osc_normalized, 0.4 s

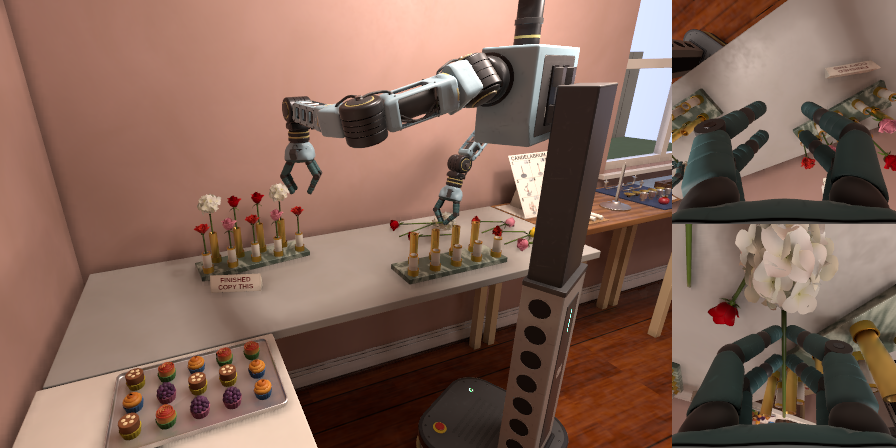R 336 -169 908, 5 32 -95, -96 -26 -13, 1, tips 19 -9 131, 19 9 131, -19 9 131, -19 -9 131. L 491 398 1135, 0 0 -100, 81 59 0, 35, tips 18 25 131, 19 -26 131, -19 -25 131, -19 26 131. Base. Camera -356 1134 1442, 65 -67 -35, -72 -69 -3

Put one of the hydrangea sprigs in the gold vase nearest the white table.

[0.018, 0.086, 0.111, 0.260, -0.269, 0.248, 1.00, 0.000, 0.000, 0.000, 0.000, 0.000, 0.000, 0.000, 0.000, 0.000, 0.000, 0.000, 0.000, 0.000, -0.002, 0.001, 0.000, 0.000, 0.000, 0.37, 0.000, 0.000, 0.000, 0.000, 0.000, 0.000, 0.000, 0.000, 0.000, 0.000, 0.000, 0.000, 0.000, 0.000, 0.000]
